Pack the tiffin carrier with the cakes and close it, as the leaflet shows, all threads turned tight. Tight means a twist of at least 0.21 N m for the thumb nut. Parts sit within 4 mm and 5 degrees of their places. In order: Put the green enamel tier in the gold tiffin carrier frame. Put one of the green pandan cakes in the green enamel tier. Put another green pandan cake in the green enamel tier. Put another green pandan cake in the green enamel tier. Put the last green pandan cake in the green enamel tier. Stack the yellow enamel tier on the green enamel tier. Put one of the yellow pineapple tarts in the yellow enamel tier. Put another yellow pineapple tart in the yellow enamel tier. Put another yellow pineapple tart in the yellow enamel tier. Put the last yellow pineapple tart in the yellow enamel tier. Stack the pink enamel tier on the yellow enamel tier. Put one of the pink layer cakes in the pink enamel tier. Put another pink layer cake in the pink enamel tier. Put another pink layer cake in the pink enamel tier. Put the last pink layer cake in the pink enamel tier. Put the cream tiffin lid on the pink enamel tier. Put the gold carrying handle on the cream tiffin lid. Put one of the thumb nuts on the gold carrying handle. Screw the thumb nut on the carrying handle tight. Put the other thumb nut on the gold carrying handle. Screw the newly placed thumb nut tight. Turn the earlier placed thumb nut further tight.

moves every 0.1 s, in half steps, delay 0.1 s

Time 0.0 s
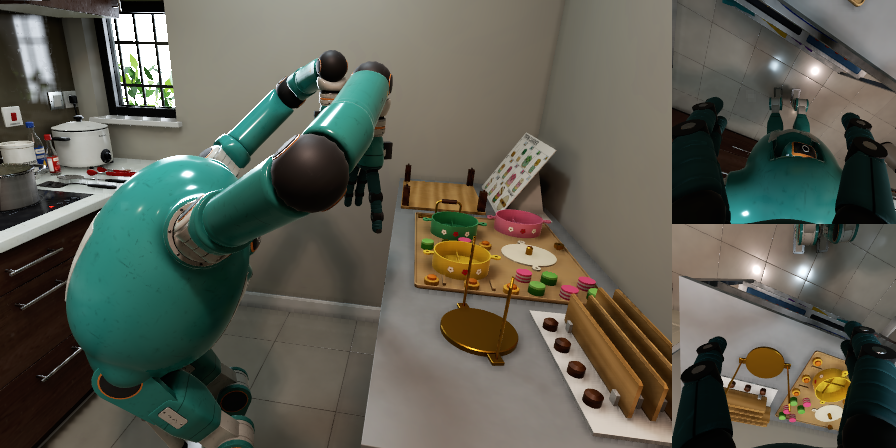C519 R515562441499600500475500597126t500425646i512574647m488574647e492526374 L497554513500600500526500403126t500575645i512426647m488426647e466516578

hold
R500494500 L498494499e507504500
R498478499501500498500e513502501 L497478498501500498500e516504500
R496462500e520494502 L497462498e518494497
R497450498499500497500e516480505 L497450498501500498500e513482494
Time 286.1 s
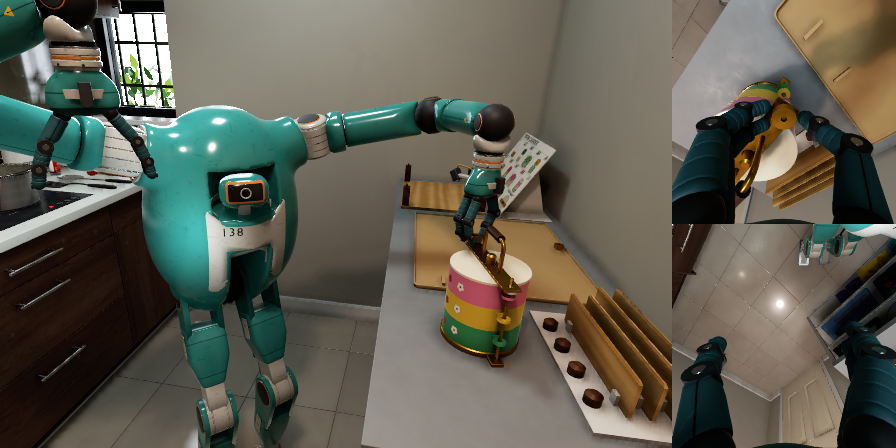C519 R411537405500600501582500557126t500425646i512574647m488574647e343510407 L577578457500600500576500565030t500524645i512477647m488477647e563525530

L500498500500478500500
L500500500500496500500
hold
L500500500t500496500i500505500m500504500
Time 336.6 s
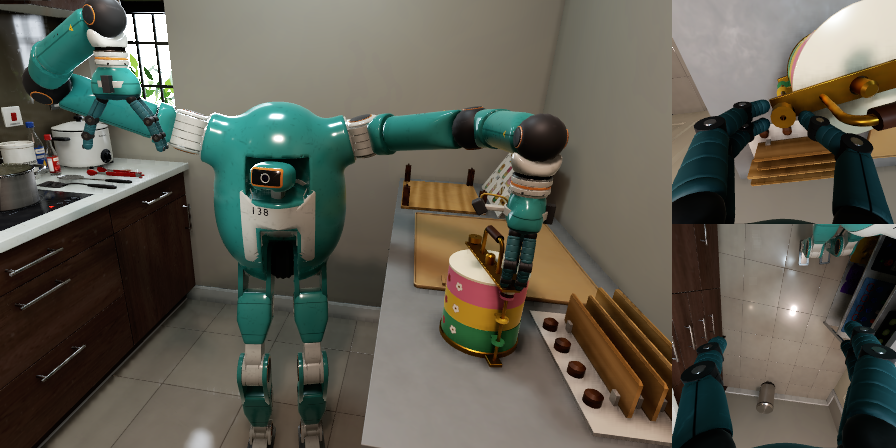C519 R391536466500600501600500507126t500425646i512574647m488574647e334510502 L578577411500600501534499594031t500525646i512477646m488477647e576527485

Lt500494500i500504500m500505500
Lt500499500i500501500m500501500
Lt500493497i500504499m500504498
L500500500t500486494i500509497m500509497
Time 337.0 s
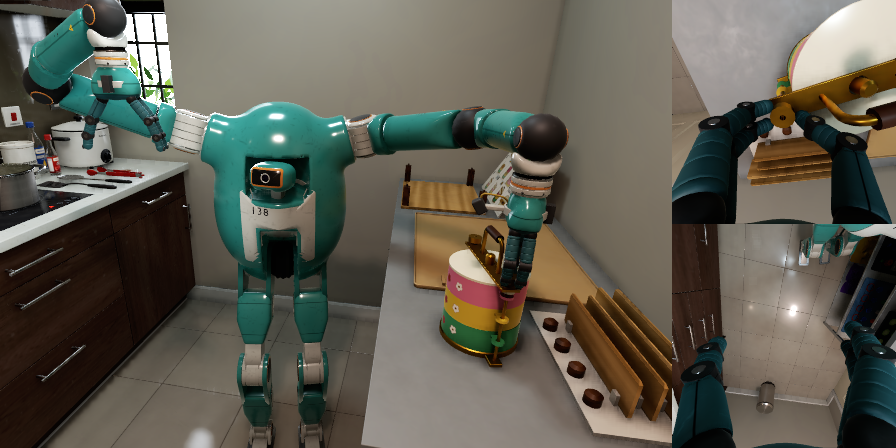C519 R391536466500600501600500507126t500425646i512574647m488574647e334510502 L578577411500600501534499594023t500520646i512480646m488481647e576526485

L500500500500506500500t500481491i500513495m500513495
L500498500500540500500t500480491i500514495m500514495
L498498499500578500500t500480491i500514495m500514495
L498498499500594500500t500478490i500516494m500516494
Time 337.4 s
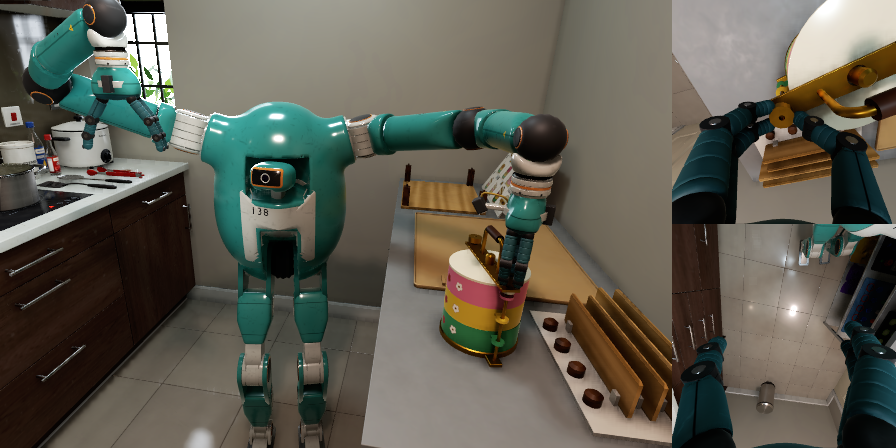C519 R391536466500600501600500507126t500425646i512574647m488574647e334510502 L579578412500600501552499585018t500518644i512482646m488483646e576527485

L498498499500596500500
L497498501500596500500
L497498501502598501500t500479491
L497498501502598501500
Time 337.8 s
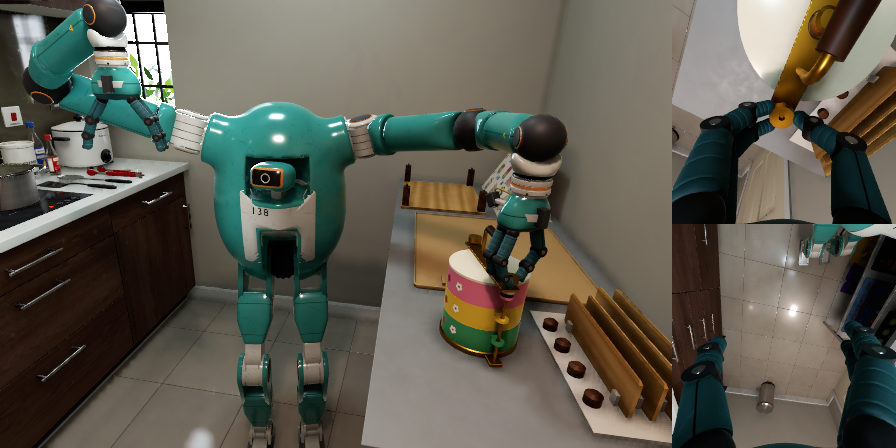C519 R391536466500600501600500507126t500425646i512574647m488574647e334510502 L579578411500600500596500529018t500517644i512482646m488483646e577527485

L498498503500598500500
L498498503500596500500t500480491i500514495m500514495
L500498504501596498500t500481491
L500498504503596499500t500481492i500513495m500513495
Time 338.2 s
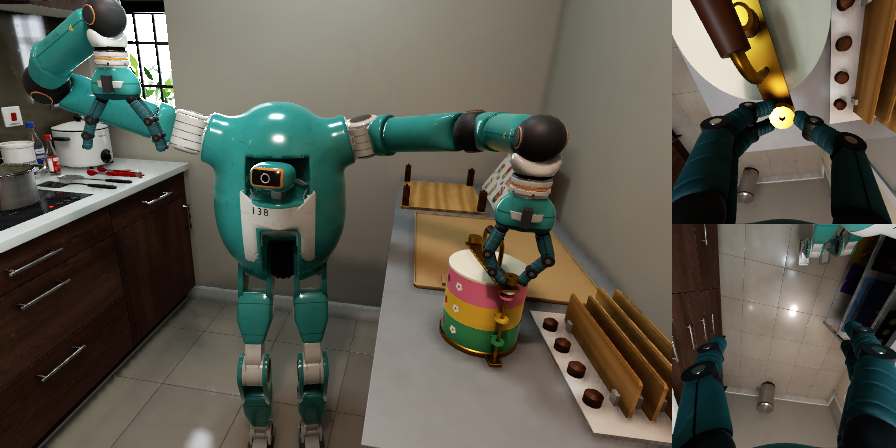C519 R391536466500600501600500507126t500425646i512574647m488574647e334510502 L578578411500600500590500457018t500518645i512483645m488483646e577528485

L500498504502590501500t500482492
L501498505500556500500
L501498505500520500500i500512496
hold
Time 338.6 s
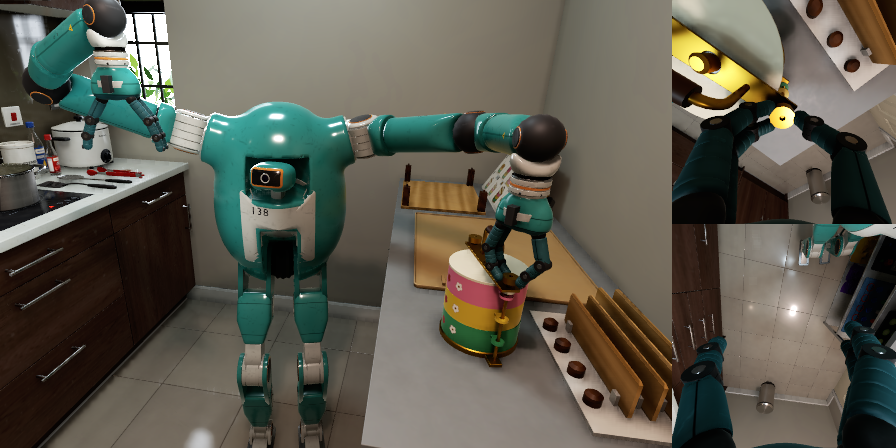C519 R391536466500600501600500507126t500425646i512574647m488574647e334510502 L578578411500600500557500418018t500518645i512483645m488483646e577529485

hold
L503496507501496498500t500486495i500509497m500509497
L503496507501490498500t500495498i500503499m500503499
L503496507500476500500t500501500i500499500m500499500
L501496505500462500500t500502500i500498500m500498500
